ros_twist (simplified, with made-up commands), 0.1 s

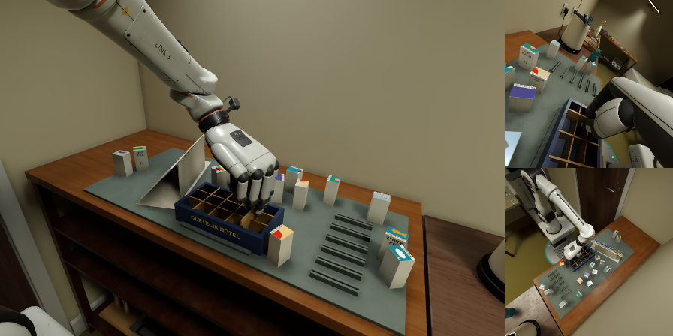R 528 -58 78, -1 -8 -100, -14 -99 8, 0, tips 22 57 176, 24 75 178, 9 64 89, -15 61 80, -31 60 72. Base. Camera 80 -277 436, 79 40 -46, 47 -88 5

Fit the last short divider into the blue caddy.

twist: {linear: {x: -0.001, y: 0.006, z: -0.025}, angular: {x: 0.00, y: 0.00, z: 0.00}}
gripper: {position: 0.000}
thumb: {thumb_x: 0.000, thumb_y: 0.000, thumb_z: 0.000}
index: {index_x: 0.000, index_y: 0.000, index_z: 0.000}
middle: {middle_x: 0.000, middle_y: 0.000, middle_z: 0.000}
ring: {ring_x: 0.000, ring_y: 0.000, ring_z: 0.000}
little: {little_x: 0.000, little_y: 0.000, little_z: 0.000}
cmd_vel: {linear: {x: 0.000, y: 0.000}, angular: {z: 0.00}}
